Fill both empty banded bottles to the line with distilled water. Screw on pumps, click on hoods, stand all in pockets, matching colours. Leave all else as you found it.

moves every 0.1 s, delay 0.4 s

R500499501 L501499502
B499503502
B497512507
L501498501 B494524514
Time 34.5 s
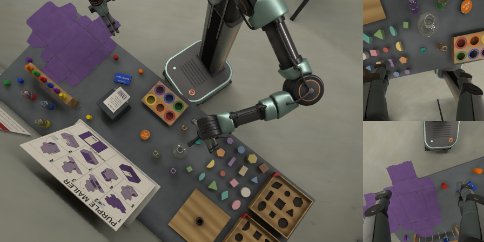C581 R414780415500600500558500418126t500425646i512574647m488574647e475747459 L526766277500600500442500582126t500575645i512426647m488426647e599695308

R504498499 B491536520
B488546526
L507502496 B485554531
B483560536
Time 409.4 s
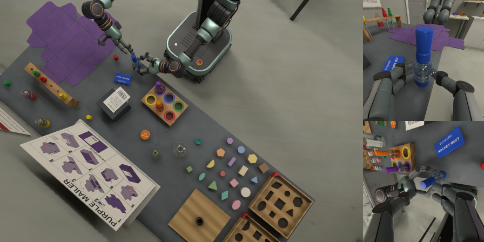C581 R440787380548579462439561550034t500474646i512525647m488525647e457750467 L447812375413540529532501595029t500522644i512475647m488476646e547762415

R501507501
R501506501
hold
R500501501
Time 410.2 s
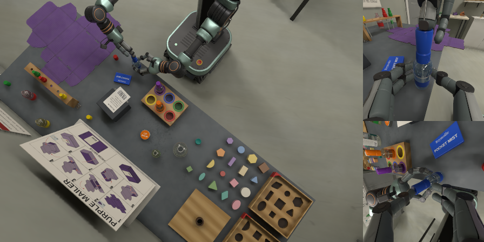C581 R440793379548579462439561550034t500474646i512525647m488525647e457751468 L447812375413540529532501595029t500522644i512475647m488476646e547762415

Rt500501500
R500502502
R500505502
R499507503501500500500t500502500 L500499501
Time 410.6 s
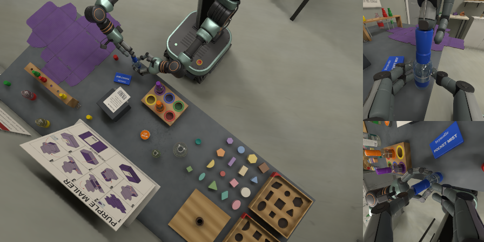C581 R440794379548579462439561550035t500473645i512525647m488525647e457751468 L447812375413540529532501595029t500522644i512475647m488476646e547762415

R499509503
R499511503t500505500
R499513502t500507499
R499514503t500510499
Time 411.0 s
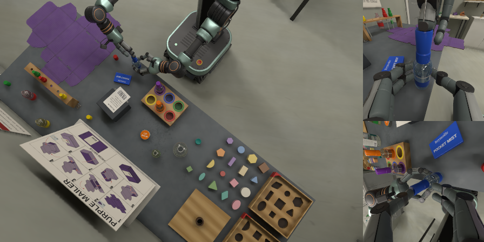C581 R440794380549579462439562549037t500471646i512525647m488525647e456751468 L447812375413540529532501595029t500522644i512475647m488476646e547762415

R500516503t500512499
R500518503t500515499
R500519503t500518498
R500521503t500520497
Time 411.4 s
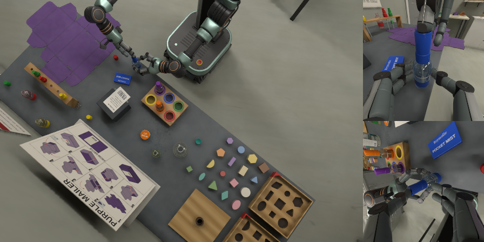C581 R439795380549578461439563549042t500466646i512525647m488525647e456751468 L447812375413541529532501595029t500521644i512475647m488476646e547762415

R500522503t500523497
Rt500525496
Rt500528495
Rt500530495
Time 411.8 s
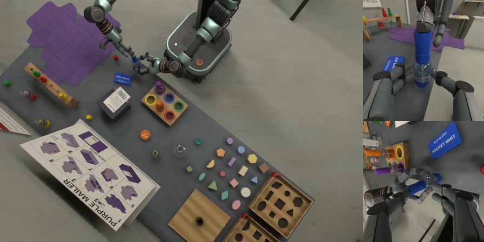C581 R439796380550576460440565547045t500463646i512525647m488525647e454750468 L447812375413541529532501595029t500521644i512474647m488475646e546761414

Rt500531494
Rt500533493
Rt500534492
R501520503t500534492
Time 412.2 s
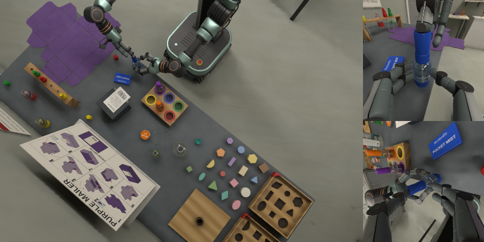C581 R439796380551576459440565546045t500463646i512525647m488525647e454750468 L447812375413541529532501595029t500521644i512474647m488475646e546761414

R501517503t500534491
R502512502
R503507501t500531491
R503502500
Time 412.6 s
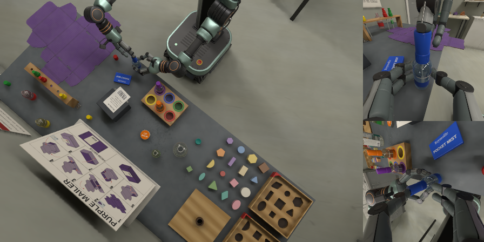C581 R439796380551576459440565546041t500467646i512525647m488525647e454750468 L447812375413541529532501595029t500521644i512474647m488475646e546761414

R503498500
R503495500
R503493500t500515494
R503493500t500507497
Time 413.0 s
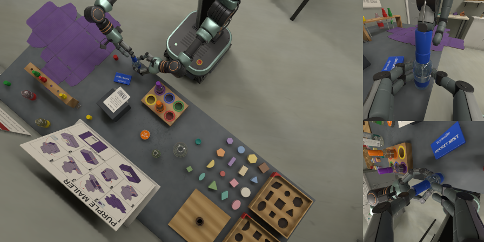C581 R440794379550577460440564548031t500477645i512525647m488525647e455750468 L447812375413540529532501595029t500521644i512474647m488475646e546761415

R503494500t500498500
Rt500483506
Rt500480506
Rt500484505
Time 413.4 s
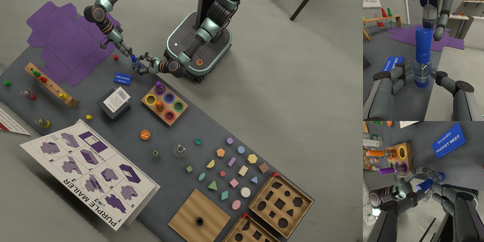C581 R441791378549579463439561550012t500496639i512525647m488525647e457750466 L447812375413541529532501595029t500521644i512475647m488476646e547762415

Rt500491502
hold
hold
R499493503
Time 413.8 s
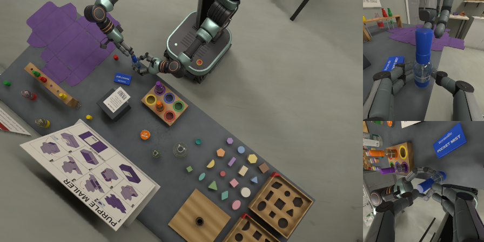C581 R441790378548579463439561550030t500478645i512525647m488525647e457750466 L447812375413540529532501595029t500521644i512475647m488476646e547762415

R497486504 L501498501
R493473507499499501500 L501493501
R490465509498495503500 L501486500
R488473510496481511500 L504474497500499500500
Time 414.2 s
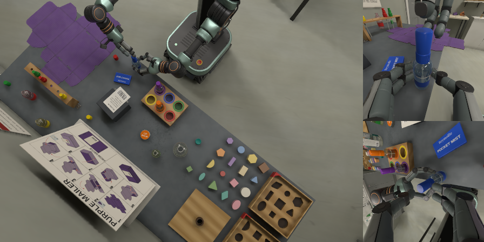C581 R441790378549579463439561550034t500474646i512525647m488525647e457750466 L447812375413540529532501595029t500521644i512475647m488476646e547762415

R487489509494467518500 L509464493500498501500
R487499506492459521500 L516458487499497501500
R487502505492456522500 L523455481499495502500
R487503505493456521500 L527457477500495502500
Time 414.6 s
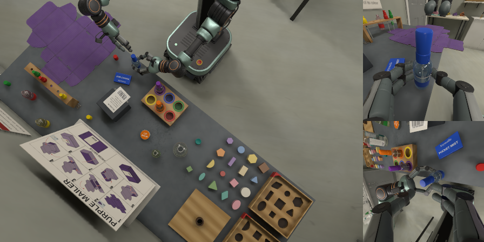C581 R437779382547581466430558541034t500474646i512525647m488525647e455748465 L447807374413541529532501595029t500521644i512475647m488476646e548763417

R486503505493456520500 L529459475501496502500
R485503504494455520500 L529460472501496502500
R485502503496455519500 L530464471501496502500
R484502503497453518500 L532466468500495501500
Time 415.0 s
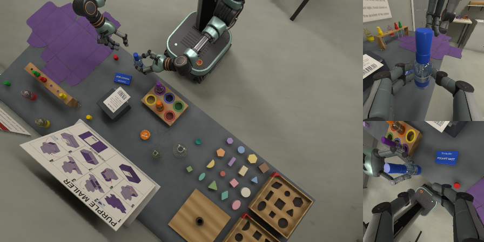C581 R432779384539590480408538493034t500474646i512525647m488525647e453743461 L454791368411540523526502596029t500521644i512475647m488476646e554765417

R484501502498454516500 L533470468500495501500
R483501502499455516500 L536478465500494501500
R485500501500460514500 L537490464500493500500
R489500501501470510500 L537506464499492500500
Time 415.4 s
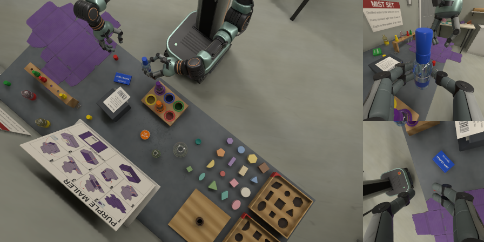C581 R424781385520598494430509429034t500474646i512525647m488525647e454738456 L468775355409538518520502598029t500521644i512475647m488476646e569763408

R493500501501481506500 L533520467499491500500
R496499502500491503500 L523536474499491499500
R499499502500497501500 L513546483500492499500
L505548493500494499500
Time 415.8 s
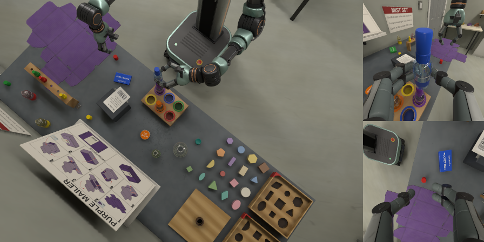C581 R417782385502600500477500403034t500474646i512525647m488525647e455736454 L483770339408537509511502599029t500521644i512475647m488476646e582758399

L502545499500496498500
L501532502500497498500
L501521502500498498500
L501508502
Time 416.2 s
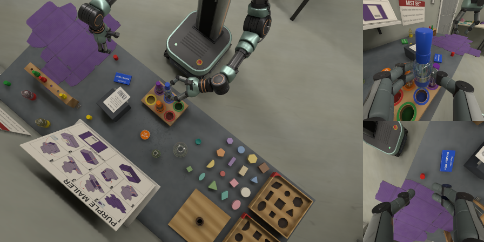C581 R416782385500600500485500401034t500474646i512525647m488525647e456736454 L490788331408538499500502600029t500521644i512475647m488476646e584759400

L500502502
hold
hold
hold
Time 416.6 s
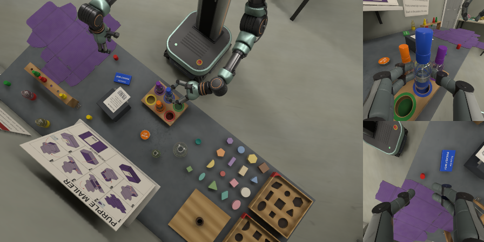C581 R416782385500600500485500401034t500474646i512525647m488525647e456736454 L490798331409540497497502600029t500521644i512475647m488476646e582760402

hold
hold
hold
hold
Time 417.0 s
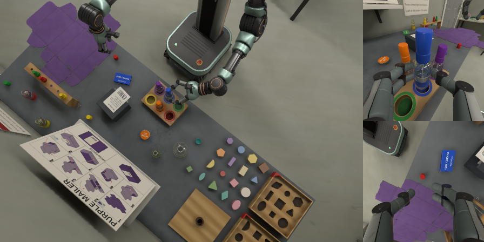C581 R416782385500600500485500401034t500474646i512525647m488525647e456736454 L490798331409541497497502600029t500521644i512475647m488476646e582760402

R499499502
L499498501
hold
hold
